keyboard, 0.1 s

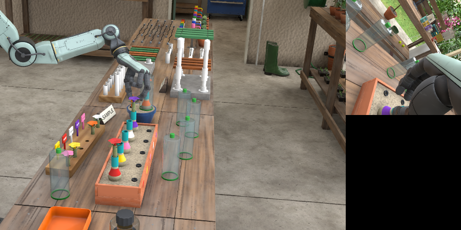R -112 636 1770, -5 93 -37, 92 -9 -37, 22, tips 19 36 148, 31 77 150, 8 77 150, -13 48 80. Base. Camera 817, 2 37 93, 100 -5 0

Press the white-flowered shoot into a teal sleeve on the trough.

> a19 f7 w11 q1
